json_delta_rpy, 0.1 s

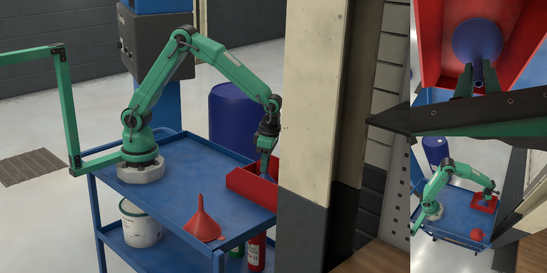R 399 222 953, -8 -4 -100, 49 -87 0, 17. Camera 1329 -806 1661, -70 59 -40, 65 76 -2

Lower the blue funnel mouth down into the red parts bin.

{"arm": {"position": {"x": 0.1, "y": 0.0, "z": 0.6}, "grip": 0.42}}
